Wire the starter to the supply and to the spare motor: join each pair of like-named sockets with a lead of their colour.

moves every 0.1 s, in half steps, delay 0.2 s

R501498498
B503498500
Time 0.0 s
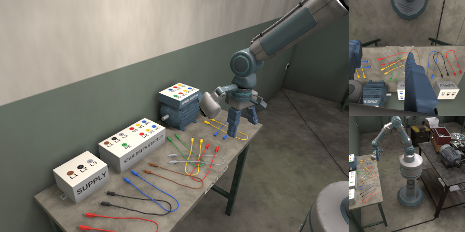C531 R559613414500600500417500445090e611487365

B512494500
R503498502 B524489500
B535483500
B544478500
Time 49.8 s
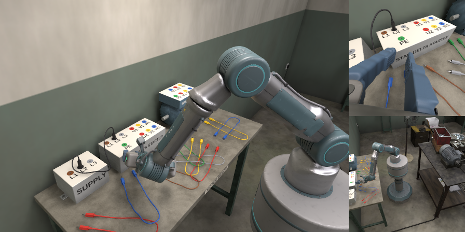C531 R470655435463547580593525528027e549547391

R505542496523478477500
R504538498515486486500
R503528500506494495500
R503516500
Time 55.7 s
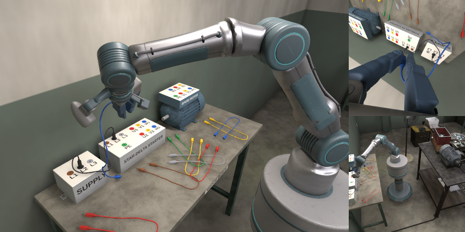C531 R468591411490583556430534438011e566529391

R500418493469538530500
R502422494475532526500
R502430497482522519500
R502448497490510510500
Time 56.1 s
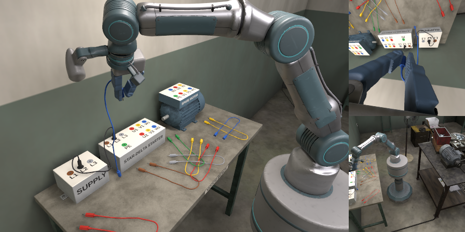C531 R467575410485591539409503458011e570526395

R501468498
R503484500
hold
hold
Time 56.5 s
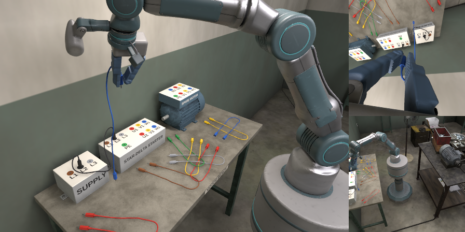C531 R467565409481592534407495464011e571525396

hold
hold
hold
hold
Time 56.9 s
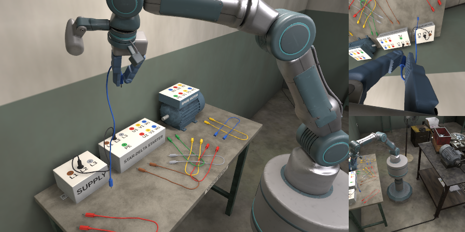C531 R467565409481592535407495464011e571525396

hold
hold
hold
hold
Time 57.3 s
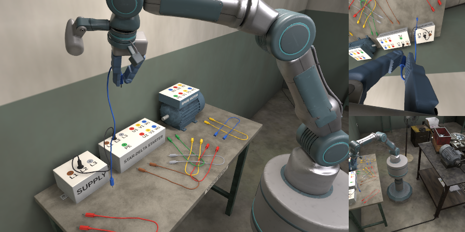C531 R467565409481592535407495464011e571525396

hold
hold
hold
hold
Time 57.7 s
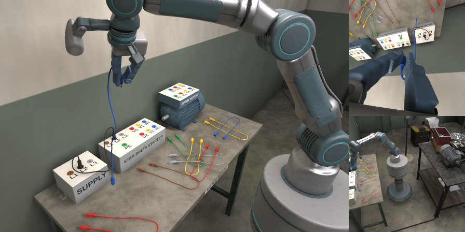C531 R467565409481592535407495464011e571525396

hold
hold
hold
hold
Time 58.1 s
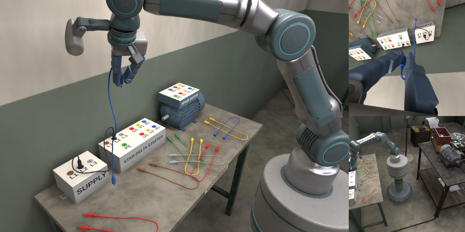C531 R467565409481592535407495464011e571525396

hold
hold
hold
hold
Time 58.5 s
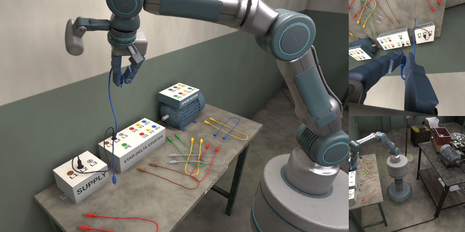C531 R467565409481592535407495464011e571525396

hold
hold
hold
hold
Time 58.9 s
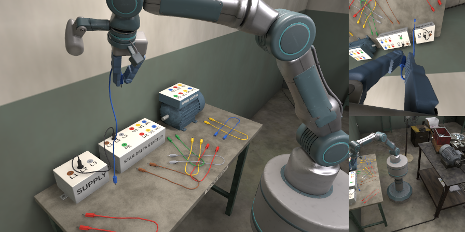C531 R467565409481592535407495464011e571525396

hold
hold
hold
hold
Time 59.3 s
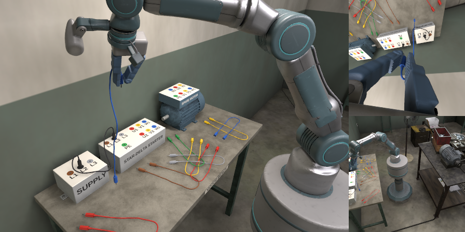C531 R467565409481592535407495464011e571525396

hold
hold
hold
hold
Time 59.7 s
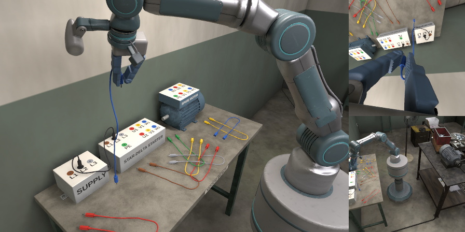C531 R467565409481592535407495464011e571525396

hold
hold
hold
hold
